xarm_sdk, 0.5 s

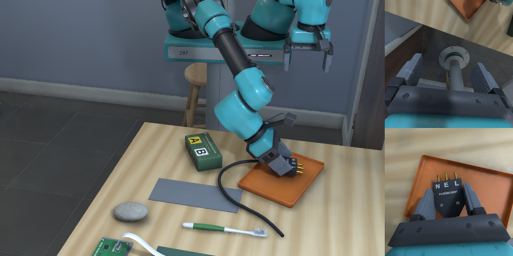R 803 165 41, 8 70 -71, 99 -10 1, 53. L 637 216 242, 0 0 -100, 0 -100 0, 94. Camera 1829 20 733, -86 -8 -51, -9 100 0
right.set_servo_cartesian([803.5, 164.6, 41.1, 179.3, -45.1, 84.8])
right.set_gripper_position(482)
left.set_servo_cartesian([636.9, 216.0, 241.6, 179.8, 0.1, 0.1])
left.set_gripper_position(849)

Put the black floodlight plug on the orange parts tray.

right.set_servo_cartesian([803.6, 164.7, 28.8, 179.2, -45.1, 84.8])
right.set_gripper_position(690)
left.set_servo_cartesian([636.8, 216.1, 241.6, 179.8, 0.1, 0.1])
